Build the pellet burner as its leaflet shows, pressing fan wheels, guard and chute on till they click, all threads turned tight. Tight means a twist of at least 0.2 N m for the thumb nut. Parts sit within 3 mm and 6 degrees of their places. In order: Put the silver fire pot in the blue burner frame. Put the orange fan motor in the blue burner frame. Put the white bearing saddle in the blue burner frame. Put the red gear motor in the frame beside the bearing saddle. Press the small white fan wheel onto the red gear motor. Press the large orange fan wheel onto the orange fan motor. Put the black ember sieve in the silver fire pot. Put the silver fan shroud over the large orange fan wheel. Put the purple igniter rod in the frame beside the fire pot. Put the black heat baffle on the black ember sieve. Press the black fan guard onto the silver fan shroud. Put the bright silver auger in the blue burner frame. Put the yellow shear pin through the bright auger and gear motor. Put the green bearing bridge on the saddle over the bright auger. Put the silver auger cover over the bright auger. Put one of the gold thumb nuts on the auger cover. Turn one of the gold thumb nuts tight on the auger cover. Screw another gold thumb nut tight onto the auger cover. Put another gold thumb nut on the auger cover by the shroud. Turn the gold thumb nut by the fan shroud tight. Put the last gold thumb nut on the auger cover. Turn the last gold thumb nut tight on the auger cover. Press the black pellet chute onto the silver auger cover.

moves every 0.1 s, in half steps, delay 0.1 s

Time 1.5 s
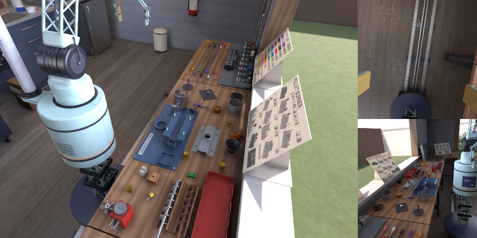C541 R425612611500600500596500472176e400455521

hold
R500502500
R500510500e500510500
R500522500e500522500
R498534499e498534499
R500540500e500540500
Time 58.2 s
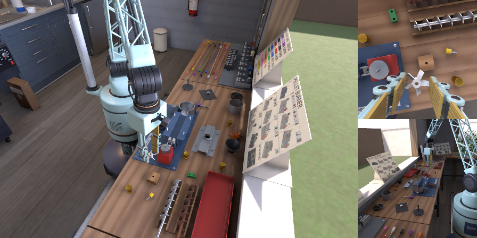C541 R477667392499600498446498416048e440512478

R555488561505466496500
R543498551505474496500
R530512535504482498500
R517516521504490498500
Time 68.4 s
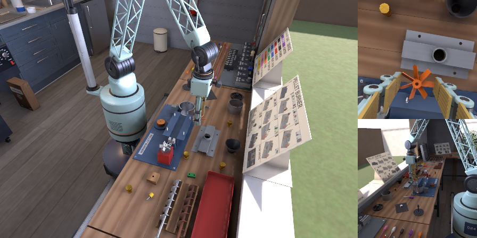C541 R527675458503600499471500404069e463507509

R377496518
R378500516
R380502517
R389508514
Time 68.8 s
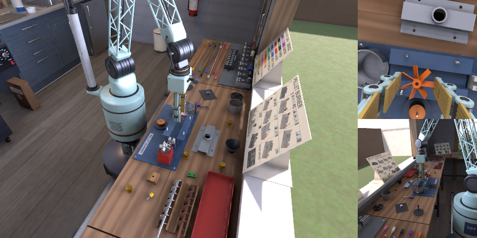C541 R502674462503600500471500404069e446501516

R405514513
R426526510
R444534508
R466538504
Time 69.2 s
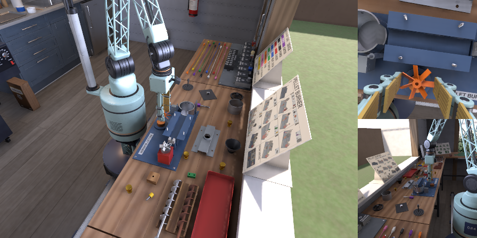C541 R483678465502600500471501404069e437498519

R482530502
R494516501
hold
hold
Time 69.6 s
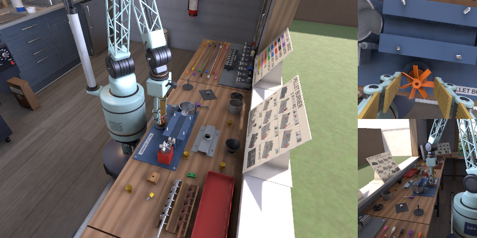C541 R480683465500600500471500404069e439499515

hold
R500504500
R500508500
R500510500
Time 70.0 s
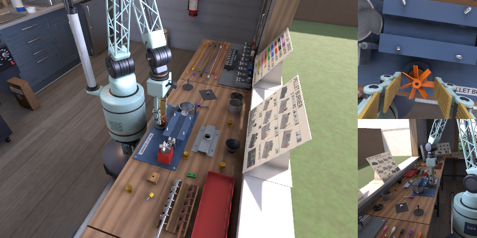C541 R480684465500600500471500404069e439499515

R500510500
R500512500
R500514500
R501514498
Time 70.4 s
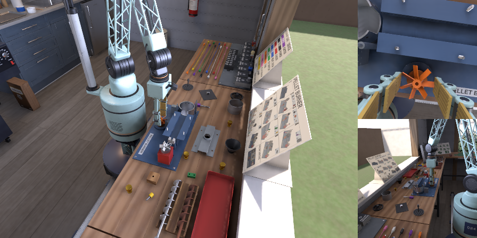C541 R480686465500600500471500404069e441500513

R500512500
hold
R500506500
hold
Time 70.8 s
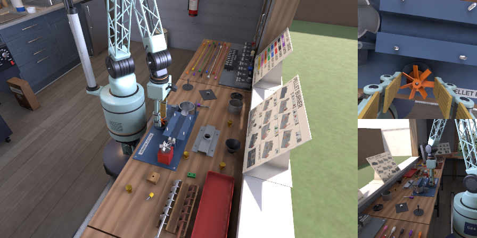C541 R480687465500600500471500404069e442501511

hold
R500510500
R500514500
R500518500
R500522500
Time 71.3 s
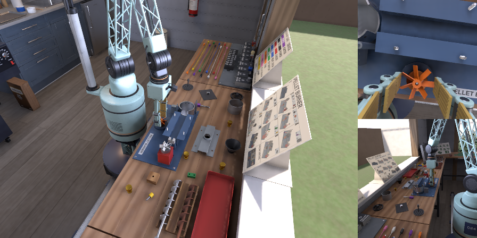C541 R480688465500600500471500404069e442501511

hold
hold
R500516500
R500508500
R500502500
R500498500
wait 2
R500500500
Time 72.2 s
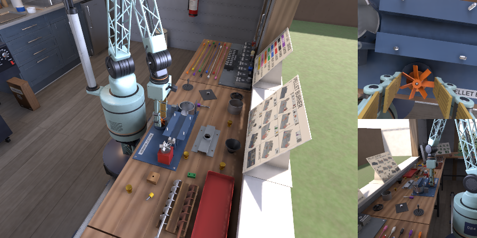C541 R480688465500600500471500404069e442501511

R500502500
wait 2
R500502500500502500513
hold
R500502500500500500500
R500502500
